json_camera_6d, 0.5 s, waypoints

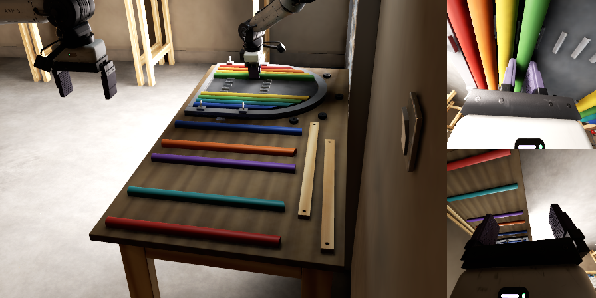R -288 -125 981, 6 86 50, -97 -7 23, 94. L 117 -283 1725, 10 77 62, -23 63 -74, 21. Base. Camera 669, -6 -86 -50
{"right": {"position": [-0.288, -0.125, 0.981], "rotation": [-0.236, 0.503, -0.832, -0.970, -0.072, 0.231], "gripper": 0.094}, "left": {"position": [0.117, -0.283, 1.725], "rotation": [0.969, 0.065, -0.239, -0.225, 0.630, -0.743], "gripper": 0.021}, "base": [0.000, 0.000, 0.000]}

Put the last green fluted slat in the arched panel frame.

{"right": {"position": [-0.288, -0.125, 0.981], "rotation": [-0.236, 0.502, -0.832, -0.970, -0.072, 0.231], "gripper": 0.094}, "left": {"position": [0.116, -0.283, 1.725], "rotation": [0.969, 0.064, -0.237, -0.224, 0.629, -0.744], "gripper": 0.036}, "base": [0.000, 0.000, 0.000]}
